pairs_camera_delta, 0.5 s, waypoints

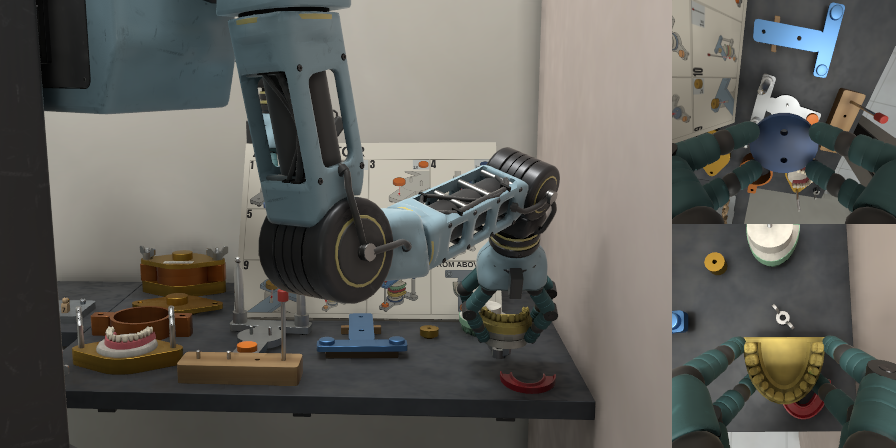R 219 128 1081, 5 79 61, 100 0 -9, 64, tips 19 -40 131, 19 41 131, -19 29 131, -19 -29 131. L -74 -24 1187, 2 98 18, 13 18 -97, 36, tips 18 26 111, 19 -26 112, -19 -26 112, -19 26 112. Base. Camera 398, -1 -98 -19

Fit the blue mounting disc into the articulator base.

R: position x=+0 y=-1 z=+0 rotation rx=+0.0 ry=+0.0 rz=+0.0 grip=-15 thumb thumb_x=+0 thumb_y=+13 thumb_z=-1 index index_x=+0 index_y=-21 index_z=-3 middle middle_x=+0 middle_y=-17 middle_z=-4 ring ring_x=+0 ring_y=+17 ring_z=-5 | L: position x=-35 y=+116 z=+25 rotation rx=+0.2 ry=+17.9 rz=+3.7 grip=-15 thumb thumb_x=+0 thumb_y=-4 thumb_z=-1 index index_x=+0 index_y=+6 index_z=-2 middle middle_x=+0 middle_y=+6 middle_z=-3 ring ring_x=+0 ring_y=-7 ring_z=-3 | base forward=+0 left=+0 turn_left=+0.0
